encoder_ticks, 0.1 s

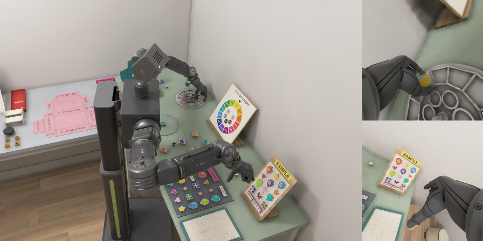R joints 16 111 -7 121 94 -56 32, 439 -379 304, 0 0 -100, 100 0 0, 60, tips 13 -11 103, 13 88 104, 5 36 62, -9 33 56, -18 33 50. L joints 89 87 -123 75 140 -33 -64, 424 565 17, -2 -1 -100, -94 33 1, 22, tips 13 -15 104, 13 -63 105, 5 -37 52, -8 -36 47, -18 -35 43. Torso joints 732. Base. Camera 98 -1173 1265, 9 77 -64, 100 -8 5
2233,3310,1973,3424,3116,1411,2417,60,13,-11,103,13,88,104,5,36,62,-9,33,56,-18,33,50,3057,3043,647,2899,3642,1678,1315,22,13,-15,104,13,-63,105,5,-37,52,-8,-36,47,-18,-35,43,732,0,0,2048

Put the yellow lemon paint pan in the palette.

2233,3310,1973,3424,3116,1411,2417,60,13,-10,103,13,89,104,6,36,63,-9,34,56,-18,33,50,3067,3052,654,2907,3616,1668,1336,25,13,-12,104,13,-63,105,5,-37,52,-8,-36,46,-18,-35,43,732,0,0,2048
